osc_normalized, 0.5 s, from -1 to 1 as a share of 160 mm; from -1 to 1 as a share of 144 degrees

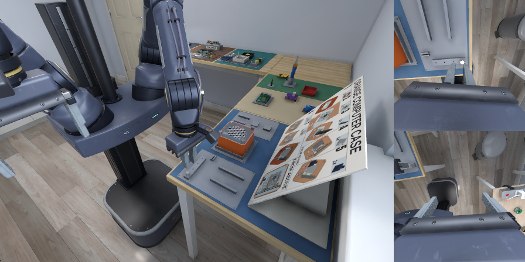R 362 -300 273, 0 0 -100, 0 -100 0, 110. L 455 -45 69, 1 0 -100, -10 -99 0, 18. Base. Camera 716 -312 484, -50 60 -62, 78 62 -4

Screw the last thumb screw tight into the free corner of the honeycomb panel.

[0.000, 0.000, 0.000, 0.000, 0.000, 0.000, -1.00, -0.019, -0.041, -0.031, 0.001, 0.000, 0.048, 0.67, 0.000, 0.000, 0.000]
